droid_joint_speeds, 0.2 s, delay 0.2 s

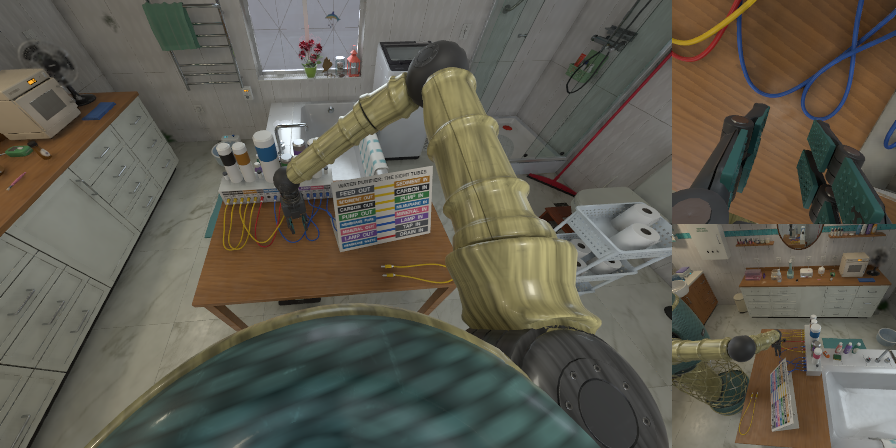R joints 105 20 44 100 -78 -50 69, 708 -55 926, -3 -2 -100, 0 -100 2, 39. Torso joints 820. Base. Head -18 52. Camera 122 -24 1661, 59 -19 -79, -31 -95 0

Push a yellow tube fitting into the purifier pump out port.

[-0.08, 0.20, 0.15, 0.14, -0.31, -0.11, 0.00, 0.66, 0.014, 0.000, 0.000, 0.00, 0.00, 0.00]
